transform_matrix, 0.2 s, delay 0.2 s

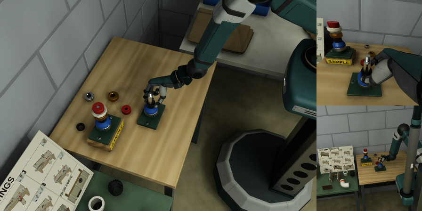R 598 251 94, 15 55 -82, 96 -27 0, 20, tips 16 23 124, 16 70 126, 7 45 63. Camera 299 850 1031, 23 -52 -82, -92 -39 -2
matrix: 0.222 0.963 0.154 0.598 0.789 -0.270 0.551 0.251 0.572 -0.001 -0.820 0.094; gripper: 0.020; thumb: 0.016 0.023 0.124; index: 0.016 0.070 0.126; middle: 0.007 0.045 0.063

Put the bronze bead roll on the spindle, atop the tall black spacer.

matrix: 0.254 0.951 0.175 0.598 0.780 -0.309 0.545 0.227 0.572 -0.002 -0.820 0.108; gripper: 0.042; thumb: 0.016 0.008 0.124; index: 0.016 0.086 0.125; middle: 0.007 0.043 0.072
